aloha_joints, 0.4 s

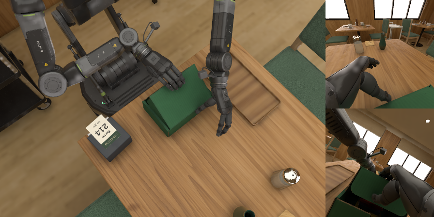R joints 38 22 -78 114 -35 -75 87, 460 22 897, 63 20 -75, 76 0 64, 51, tips 15 14 124, 21 79 126, 4 80 125, -12 80 122, -27 82 109. L joints 76 23 -106 64 48 -11 90, 644 25 835, 8 -62 -78, -99 0 -10, 96, tips 16 10 124, 21 -106 124, 4 -106 125, -12 -107 122, -28 -104 102. Torso joints 311. Base. Camera 808 -312 1891, -28 21 -94, 63 78 -1
[1.327, 0.394, -1.852, 1.116, 0.837, -0.185, 1.572, 1.00, 0.016, 0.010, 0.124, 0.021, -0.106, 0.124, 0.004, -0.106, 0.125, -0.012, -0.107, 0.122, -0.028, -0.104, 0.102, 0.659, 0.388, -1.353, 1.995, -0.603, -1.316, 1.514, 0.53, 0.015, 0.014, 0.124, 0.021, 0.079, 0.126, 0.004, 0.080, 0.125, -0.012, 0.080, 0.122, -0.027, 0.082, 0.109, 0.311, 0.000, 0.000, 0.000]

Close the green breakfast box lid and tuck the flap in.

[1.333, 0.397, -1.864, 1.121, 0.847, -0.176, 1.567, 1.00, 0.016, 0.015, 0.122, 0.021, -0.106, 0.124, 0.004, -0.106, 0.125, -0.012, -0.107, 0.122, -0.029, -0.104, 0.102, 0.623, 0.388, -1.355, 1.984, -0.584, -1.311, 1.516, 0.52, 0.015, 0.014, 0.124, 0.021, 0.079, 0.126, 0.004, 0.079, 0.125, -0.012, 0.080, 0.121, -0.028, 0.083, 0.109, 0.310, 0.000, 0.000, 0.000]
